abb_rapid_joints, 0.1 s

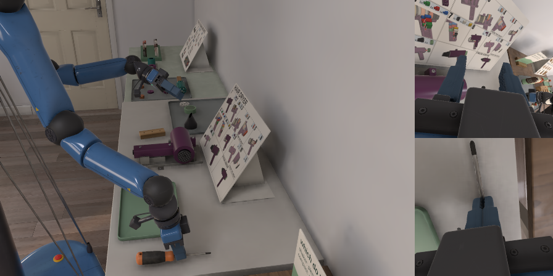R joints 64 18 63 8 -72 -42, 320 -644 29, 19 -9 -98, -41 -91 0, 5. L joints -22 17 81 53 -48 -16, 605 -140 258, 44 -82 -35, -55 -56 62, 50. Torso joints 843. Base. Camera -22 -1294 802, 48 73 -49, 84 -55 1
T_ROB_R: MoveAbsJ [64.3,17.8,63.3,8.3,-71.9,-41.9], vmax, fine, tool0;
T_ROB_R: g_MoveTo 4.8;
T_ROB_L: MoveAbsJ [-21.9,16.6,81.3,53.3,-48.4,-16.3], vmax, fine, tool0;
T_ROB_L: g_MoveTo 50.3;
Set_torso [843.0];
Set_base [0.0,0.0,0.0];

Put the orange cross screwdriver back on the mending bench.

T_ROB_R: MoveAbsJ [64.3,17.6,63.6,8.3,-72.0,-41.8], vmax, fine, tool0;
T_ROB_R: g_MoveTo 0.0;
Set_base [0.0,0.2,0.0];
